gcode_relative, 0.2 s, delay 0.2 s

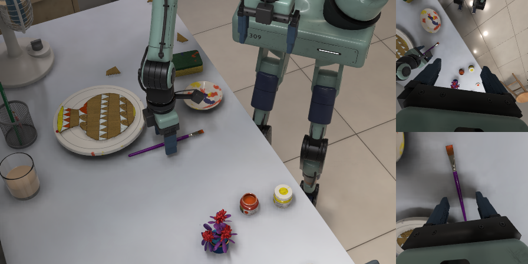R 461 -231 775, 0 0 -100, 73 68 1, 64. L 363 -12 1076, 0 0 -100, 0 100 0, 94. Camera 1338 224 1910, -61 -26 -75, -35 94 -3

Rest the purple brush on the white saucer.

T1 G91 G1 X0.2 Y-0.6 Z-0.3 A0.3 B-0.1 C0.0 S29.6
